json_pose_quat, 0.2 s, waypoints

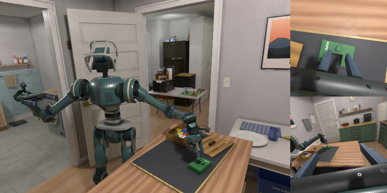R 442 -192 428, 17 98 -7, 98 -17 3, 110. L 306 687 99, 21 30 -93, 82 -57 0, 36. Base. Camera 1216 635 685, -93 -26 -26, -26 97 -5
{"right": {"position": [0.442, -0.192, 0.428], "rotation": [0.430, -0.552, -0.479, -0.529], "gripper": 0.110}, "left": {"position": [0.306, 0.687, 0.099], "rotation": [0.086, -0.870, -0.457, -0.164], "gripper": 0.036}, "base": [0.000, 0.000, 0.000]}

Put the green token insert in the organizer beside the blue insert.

{"left": {"position": [0.307, 0.688, 0.094]}}
